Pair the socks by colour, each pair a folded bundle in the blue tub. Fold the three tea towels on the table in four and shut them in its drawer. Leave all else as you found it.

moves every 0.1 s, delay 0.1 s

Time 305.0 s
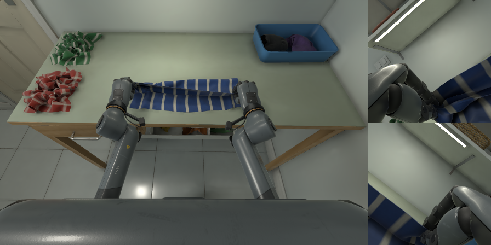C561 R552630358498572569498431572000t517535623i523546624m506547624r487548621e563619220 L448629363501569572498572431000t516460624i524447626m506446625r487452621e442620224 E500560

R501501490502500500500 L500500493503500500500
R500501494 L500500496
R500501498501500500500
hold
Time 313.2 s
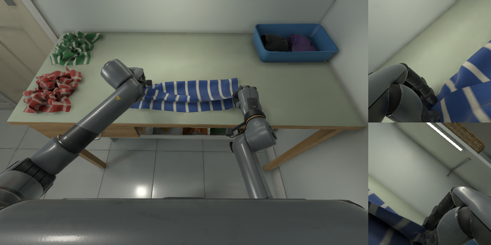C561 R553631354498571571498429570000t517535623i523546624m506547624r487548621e560618216 L454637372500600506500506400007t517465624i524442625m506443625r487444621e406603269 E500560

Lt500495500i499507499m500505500r500505500
Lt500495500i499508499m500506500r500505500
Lt500495500i499507499m500506500r500505500
Lt500494500m500506500
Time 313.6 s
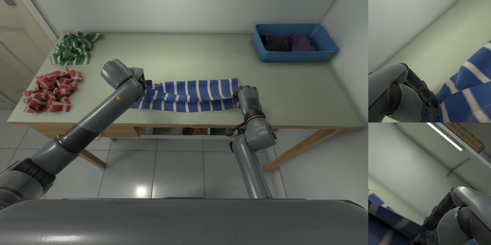C561 R553631354498571571498429570000t517535623i523546624m506547624r487548621e560618216 L454637372500600506500506400000t517462625i524450625m506449626r487451621e406603269 E500560

Lt500493499
Lt500494498i500502499m500504498
Lt502483494i499508497m500507496
Lt503473488i499514494m500510494
L500501500t504468485i499516492m500512493
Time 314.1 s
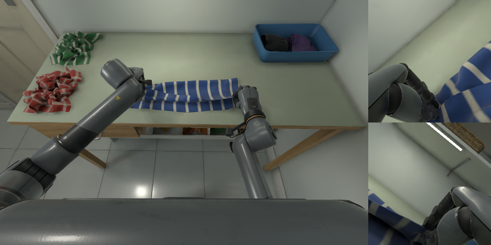C561 R553631354498571571498429570000t517535623i523546624m506547624r487548621e560618216 L454637372500600505500505400000t517460624i524452624m506449626r487452621e406603269 E500560

hold
hold
hold
L500496500t505472487i499514494m500510495r500499500
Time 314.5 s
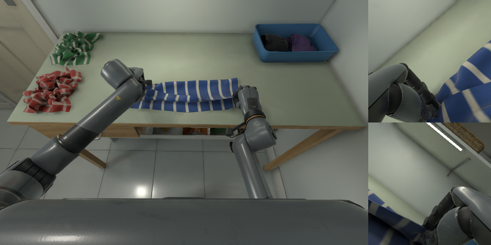C561 R553631354498571571498429570000t517535623i523546624m506547624r487548621e560618216 L454637372500600505500505400000t516459624i524452624m506449626r487452621e406603269 E500560

L500490501499500500500t502489495i500499500m500498498r499489501
L501481502498500500500t501512500i501484502m500479502r498479501
L502475503497500500500t501523500i502475501m500478499r498477500
L502476502497500500500t501524501i502477500r499485500
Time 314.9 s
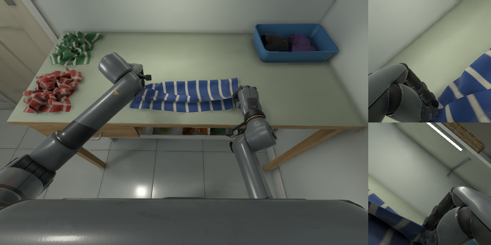C561 R553631354498571571498429570000t517535623i523546624m506547624r487548621e560618216 L454630372500600503500503400014t517467624i525439626m506433627r486434622e406601272 E500560

L504481501497500500500i501486499m500489498r499491499
L510486499i501493499r499494499
L517489497
L526491494m500499500
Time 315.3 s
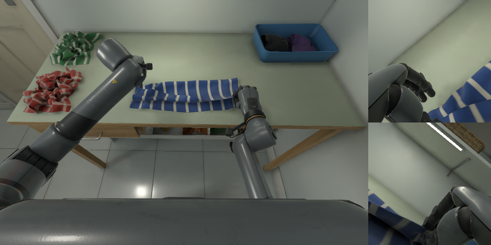C561 R553631354498571571498429571000t517535623i523546624m506547624r487548621e560618216 L458623372500600500500500400043t517483624i526424625m506423625r485424621e408600276 E500560

L534492492
L541494491e518502513
L546494490e521501515
L548495489
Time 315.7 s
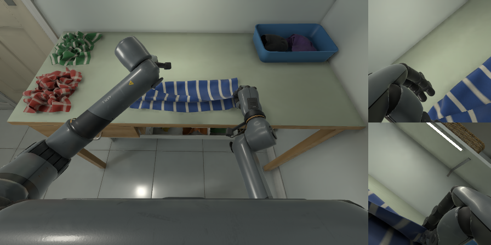C561 R553631354498571571498429571000t517535623i523546624m506547624r487548621e560618216 L475620368500600500500500400044t517483624i526423625m506423625r485423621e416601282 E500560

L549496488
L547497489
L544497490
L539499492
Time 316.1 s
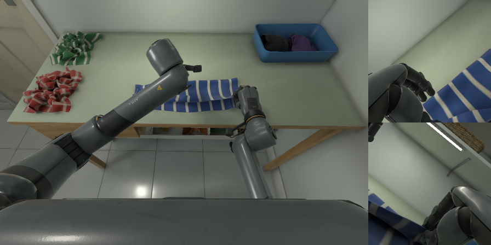C561 R553631354498571571498429571000t517535623i523546624m506547624r487548621e560618216 L498619363500600500500500400044t517483624i526423625m506423625r485423621e428602287 E500560

L534500493
L531501494
L530502494
L529504494e517496507
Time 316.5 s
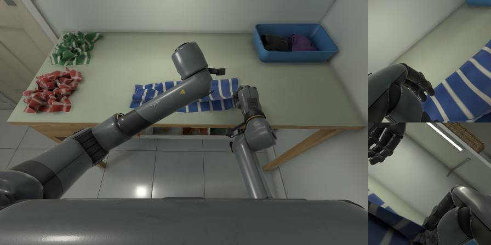C561 R553631354498571571498429571000t517535623i523546624m506547624r487548621e560618216 L510619360500600500500500400044t517483624i526423625m506423625r485423621e438602289 E500560

L526505495e512492510
L519504497e507492509
L511502498500500500500e503493507
L505501499
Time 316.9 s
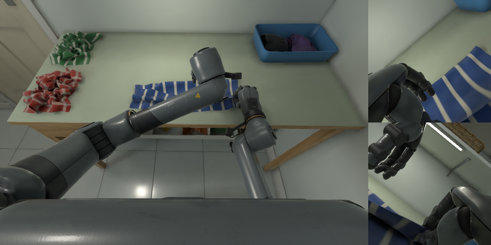C561 R553631354498571571498429571000t517535623i523546624m506547624r487548621e560618216 L519621359500600500500500400044t517483624i526423625m506423625r485423621e442599293 E500560

hold
hold
hold
L502503499e498498502
L505507497e498496504
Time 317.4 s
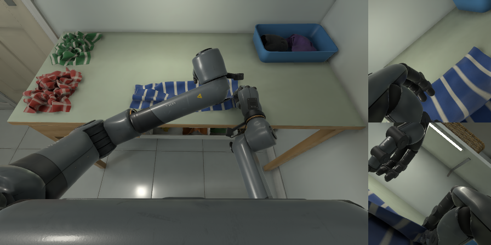C561 R553631354498571571498429571000t517535623i523546624m506547624r487548621e560618216 L519621359500600500500500400044t517483624i526423625m506423625r485423621e442598294 E500560

L508512496e499496504
L511517494e502499501
L509518494
L506517494
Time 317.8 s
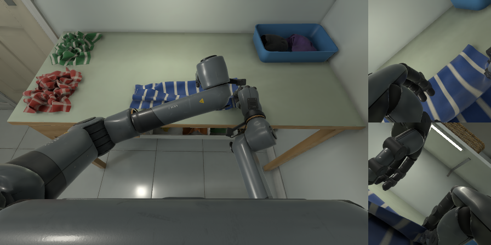C561 R553631354498571571498429571000t517535623i523546624m506547624r487548621e560618216 L523627356500600500500500400044t517483624i526423625m506423625r485423621e442598294 E500560

L502518495
L500517495
L498512496
L496506496
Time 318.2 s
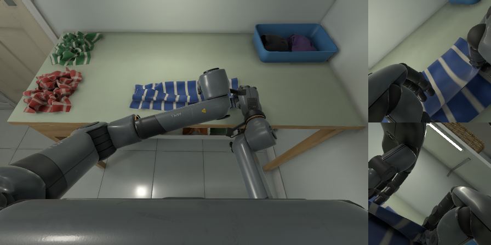C561 R553631354498571571498429571000t517535623i523546624m506547624r487548621e560618216 L524634354500600500500500400044t517483624i526423625m506423625r485423621e442600292 E500560

L494502496
L491501496e494506493
L487500496e491507492
L485500496
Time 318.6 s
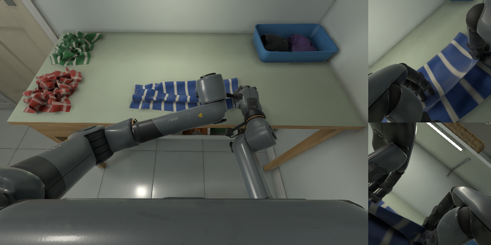C561 R553631354498571571498429571000t517535623i523546624m506547624r487548621e560618216 L520635352500600500500500400044t517483624i526423625m506423625r485423621e439602289 E500560

L483500497
L482500497
L482500497
L482500497
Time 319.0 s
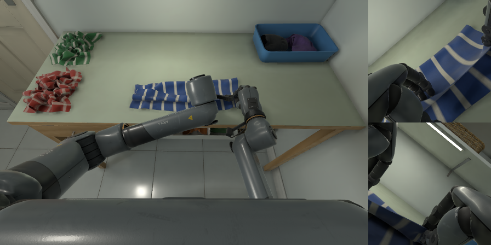C561 R553631354498571571498429570000t517535623i523546624m506547624r487548621e560618216 L513635351500600500500500400044t517483624i526423625m506423625r485423621e432603286 E500560

L483500498
L484500499
L485500500
L486500500
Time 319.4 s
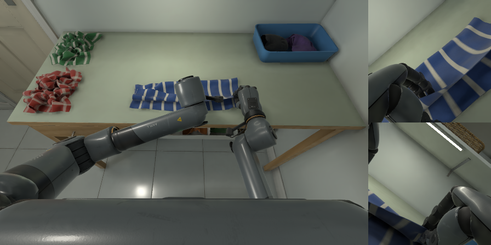C561 R553631354498571571498429570000t517535623i523546624m506547624r487548621e560618216 L506635351500600500500500400044t517483624i526423625m506423625r485423621e426604284 E500560

L485500499
L485500499
L485500500e486497496
L486501500
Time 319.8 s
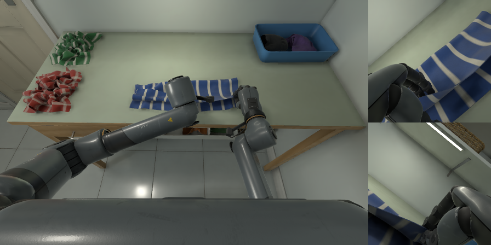C561 R553631354498571571498429570000t517535623i523546624m506547624r487548621e560618216 L499635351500600500500500400044t517483624i526423625m506423625r485423621e421604282 E500560

L485501500
L485500500
L485499500
L485500500
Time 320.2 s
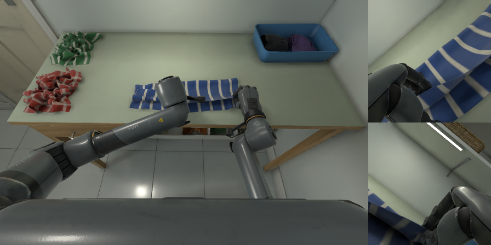C561 R553631354498571571498429570000t517535623i523546624m506547624r487548621e560618216 L492636351500600500500500400044t517483624i526423625m506423625r485423621e416603279 E500560

L485500501
L486500502
L490500501
L493500500
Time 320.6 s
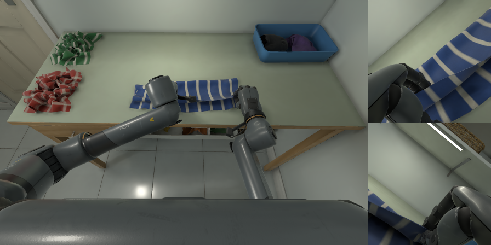C561 R553631354498571571498429570000t517535623i523546624m506547624r487548621e560618216 L487636351500600500500500400044t517483624i526423625m506423625r485423621e412602277 E500560

hold
L499500500
hold
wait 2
L498500500
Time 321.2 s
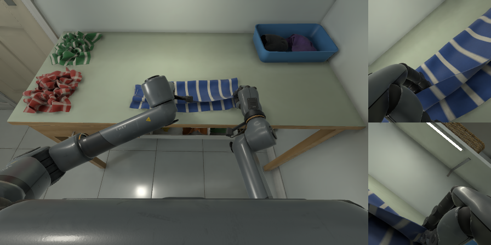C561 R553631354498571571498429571000t517535623i523546624m506547624r487548621e560618216 L485636351500600500500500400044t517483624i526423625m506423625r485423621e411602276 E500560

L496500500
L492500500
L488500500
L487500500e488495496
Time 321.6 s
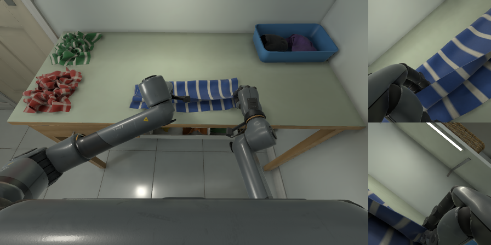C561 R553631354498571571498429571000t517535623i523546624m506547624r487548621e560618216 L482636351500600500500500400044t517483624i526423625m506423625r485423621e409602275 E500560

L487499500
L486499500
L486500500
L487500500
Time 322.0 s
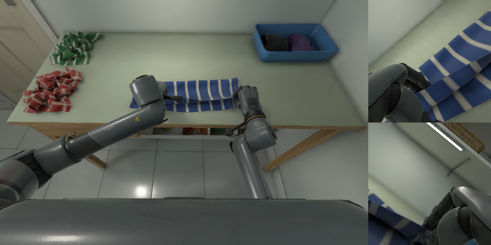C561 R553631354498571571498429571000t517535623i523546624m506547624r487548621e560618216 L476635351500600500500500400044t517483624i526423625m506423625r485423621e404600273 E500560

L487500500
L486500500
L487499500
L487499500
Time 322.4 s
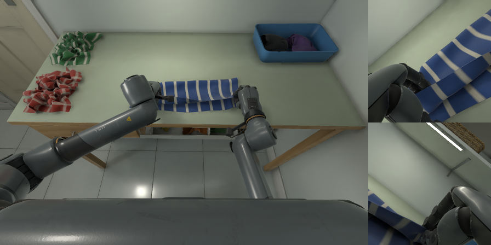C561 R553631354498571571498429570000t517535623i523546624m506547624r487548621e560618216 L471635351500600500500500400044t517483624i526423625m506423625r485423621e400598270 E500560

L486499500
L486499500
L487499500
L487499500
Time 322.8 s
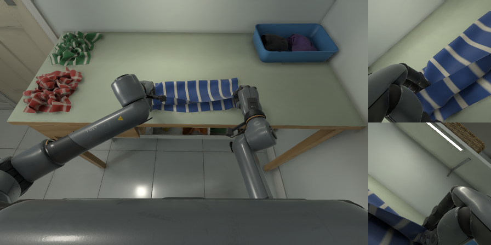C561 R553631354498571571498429570000t517535623i523546624m506547624r487548621e560618216 L464635351500600500500500400044t517483624i526423625m506423625r485423621e396596267 E500560

L487499500
L487498501
L487498501
L490499500
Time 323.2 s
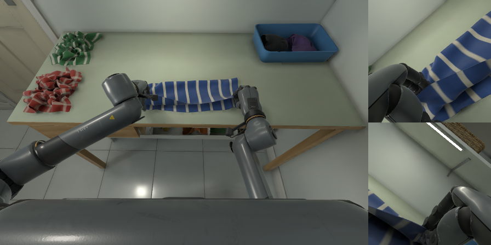C561 R553631354498571571498429570000t517535623i523546624m506547624r487548621e560618216 L459634352500600500500500400044t517483624i526423625m506423625r485423621e393594265 E500560

L494499500
L498500500
hold
hold
hold
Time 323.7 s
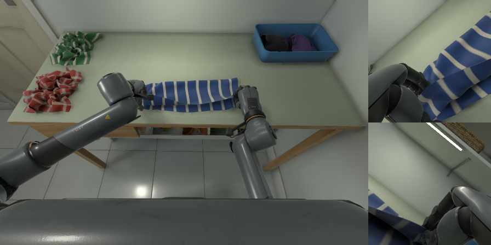C561 R553631354498571571498429570000t517535623i523546624m506547624r487548621e560618216 L457634352500600500500500400044t517483624i526423625m506423625r485423621e392594264 E500560

hold
L499499500
L498497500e497496500
L497495499e495494500
L495494499
L494493500
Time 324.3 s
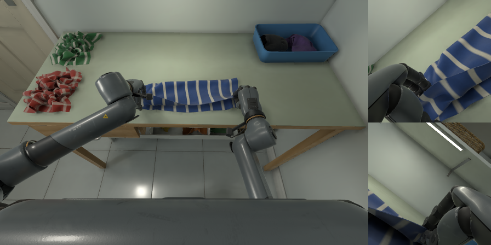C561 R553631354498571571498429570000t517535623i523546624m506547624r487548621e560618216 L456632351500600500500500400044t517483624i526423625m506423625r485423621e391592264 E500560

L495493500
L496495500
L497497500
hold
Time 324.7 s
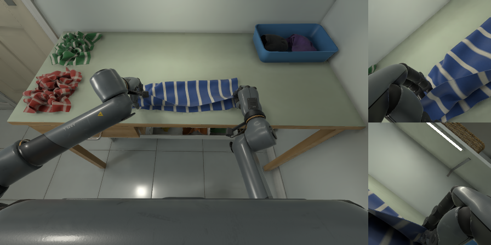C561 R553631354498571571498429570000t517535623i523546624m506547624r487548621e560618216 L454630352500600500500500400044t517483624i526423625m506423625r485423621e390591263 E500560

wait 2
L500500501t500494500i500505500m500505500r500505500
L500500502
L500500502t500494500i500505500m500505500
L500500502t500494500i499505500m500505500r500504500
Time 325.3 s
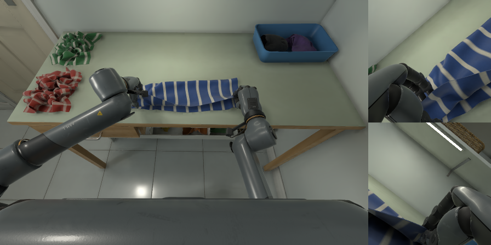C561 R553631354498571571498429570000t517535623i523546624m506547624r487548621e560618216 L454630352500600500500500400035t517479624i526428625m506427625r485427621e390591264 E500560

L500500502t500495500i500505500m500505500r500504500
L500500502t500495500i499505500m500505500r500504500
L500500502t500495500i499505500m500505500r500504500
L500500502t500494500i499505500m500505500r500504500
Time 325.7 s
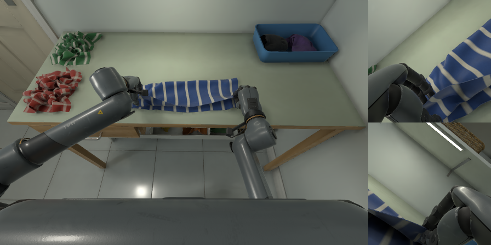C561 R553631354498571571498429570000t517535623i523546624m506547624r487548621e560618216 L454630353500600500500500400022t517472624i525434625m506433625r486432621e390591264 E500560

L500500502t500494500i499506500m500505500r500504500
L500499502t500494500i499506500m500505500r500504500
L500499502t500494500i499506500m500505500r500504500
L500500502t500494500i499506500m500505500r500504500
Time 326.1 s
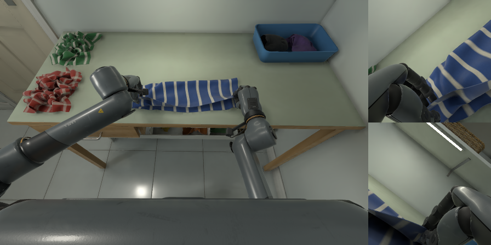C561 R553631354498571571498429571000t517535623i523546624m506547624r487548621e560618216 L454630354500600500500500400010t517466624i525440625m506439625r486437621e390591265 E500560

L500500502t500494500i499506500m500505500r500504500
L500500502t500494500i499507500m500506500r500504500
Lt500494499i499507499m500506499r500504500
Lt500493499i499507498m500506499r500504500
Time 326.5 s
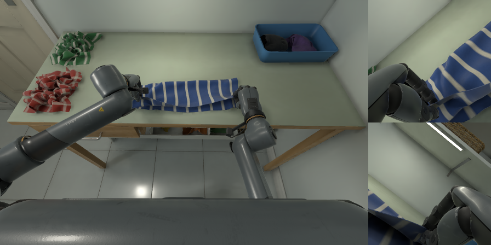C561 R553631354498571571498429571000t517535623i523546624m506547624r487548621e560618216 L454630355500600500500500400000t517461625i524446626m506445625r486441621e391591265 E500560

Lt500495499m500506500r500504500
Li500504499m500505500r500505500
Lt501488496i499507497m500502498r501508500
Lt503476492i499514495m500505496
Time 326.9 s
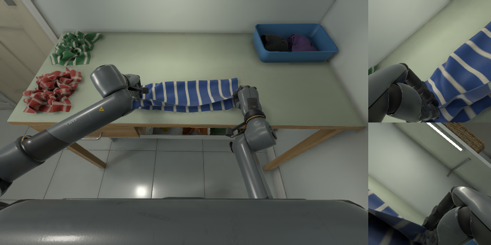C561 R553631354498571571498429570000t517535623i523546624m506547624r487548621e560618216 L454630355500600500500500400000t516462625i524447626m506449626r487447621e391591265 E500560

Lt504466486i498519492m500508495
Lt505465485i498521491
Lm500510495
hold
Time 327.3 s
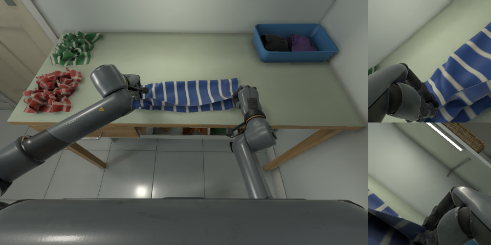C561 R553631354498571571498429570000t517535623i523546624m506547624r487548621e560618216 L454630355500600500500500400000t513456624i524450625m506447626r487452621e391591265 E500560

Lt508469486
hold
Lm500514493
hold
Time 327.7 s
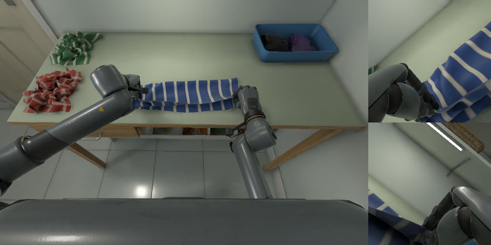C561 R553631354498571571498429570000t517535623i523546624m506547624r487548621e560618216 L454630355500600500500500400000t512455624i524453624m506444627r487452621e391591265 E500560

hold
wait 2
R500497502499500500500 L499497501501500500500
R500493504 L499493503502500500500
R499487509497500500500 L498486507503500500500
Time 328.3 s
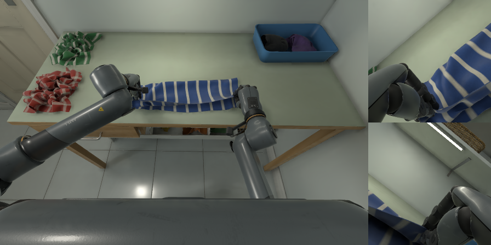C561 R553629355498571570498430571000t517535623i523546624m506547624r487548621e562618217 L454629355500600502500502400000t512455624i524452624m506444627r487452621e390591265 E500560

R499483513496500500500 L497480510504501500500
R500481515496500500500 L497479512505501500500
R499482515495500500500 L498480513505500500500
R499483516495500499500 L497481514505500500500
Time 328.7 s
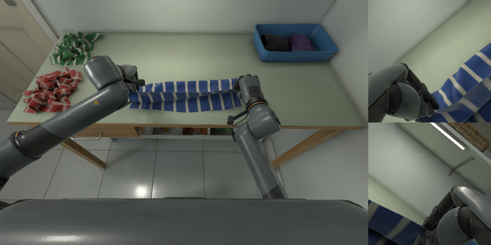C561 R552622361498576565498434576000t517535623i523546624m506547624r487548621e574618227 L453620361500600508499508400000t512455624i524453624m506444627r487452621e390589267 E500560

R499485516495499499500 L497483514505501500500
R499486516496500500500 L498485515506501500500
R499487516496500500500 L498486516506500500500
R500488517495500500500 L498487517506500500500
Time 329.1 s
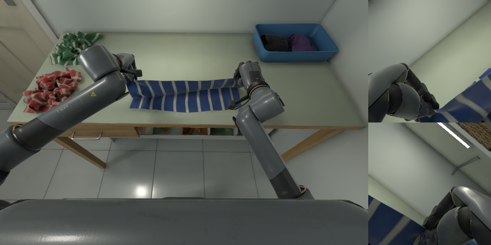C561 R552616368498580560497440580000t517535623i523546624m506547624r487548621e581616239 L452613367500599516498516401000t512455624i523453624m506444627r487452621e390587270 E500560

R500489518495500499500 L498488518506500500500t509470486
R500490519496500499500 L498489520506500500500e502496508
R500491519496500500500 L498490521505500500500
R500491519495500500500 L498490522506500499500
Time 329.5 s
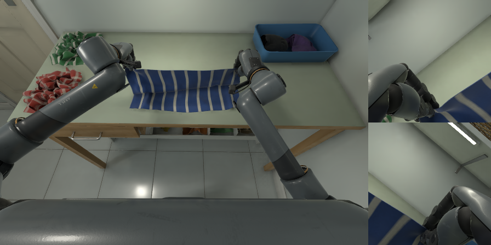C561 R552612376498584555497445584000t517535623i523546624m506547624r487548621e584614251 L451608376500597524498524403000t512455624i523453624m506444627r487452621e392586274 E500560

R501493518495500500500 L498492521506500499500
R501495514497500500500 L499494516504500500500
R501497508 L499497510503500500500
R500498503 L499498504
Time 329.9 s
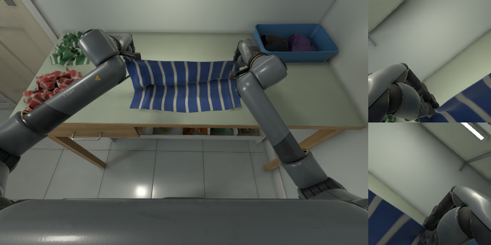C561 R552610382498586550497450586000t517535623i523546624m506547624r487548621e585611259 L450606384501595530498530405000t512455624i523453624m506444627r487452621e394587276 E500560

hold
R500499500
hold
hold
R500500500499500500500
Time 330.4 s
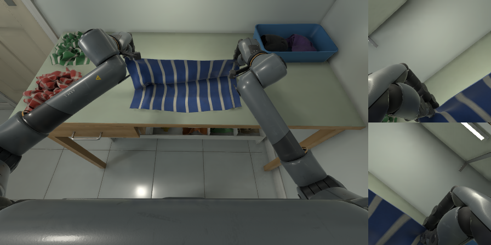C561 R552610382498586551497449586000t517535623i523546624m506547624r487548621e585611259 L450605384501595531498531405000t512455624i523453624m506444627r487452621e394587277 E500560

hold
hold
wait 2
R501500502 L500500503
R500500506 L500500506
